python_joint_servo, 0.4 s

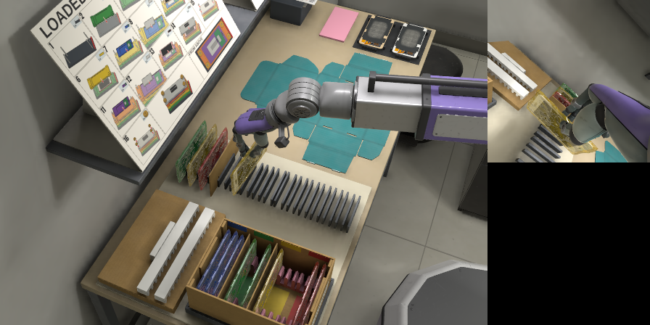R joints -30 86 105 -9 -50 14, 656 349 175, 1 0 -100, 94 34 1, 4, tips 16 39 121, 23 59 122, 7 56 123, -8 28 65, -17 31 57. Torso joints 673. Base. Camera 90 1018 1205, 42 -48 -77, -76 -65 0
arm.servo_j([-0.530, 1.508, 0.105, -0.149, -0.869, 0.245])
arm.gripper.move(0.004)
arm.move_thumb(0.016, 0.039, 0.121)
arm.move_index(0.023, 0.059, 0.122)
arm.move_middle(0.007, 0.056, 0.123)
arm.move_ring(-0.008, 0.028, 0.065)
arm.move_little(-0.017, 0.031, 0.057)
torso.move(0.673)
base.move(0.000, 0.000, 0.000)

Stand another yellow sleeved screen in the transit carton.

arm.servo_j([-0.659, 1.589, 0.057, -0.214, -0.977, 0.358])
arm.gripper.move(0.000)
arm.move_thumb(0.016, 0.049, 0.117)
arm.move_index(0.023, 0.057, 0.122)
arm.move_middle(0.006, 0.048, 0.119)
arm.move_ring(-0.008, 0.028, 0.063)
arm.move_little(-0.017, 0.031, 0.058)
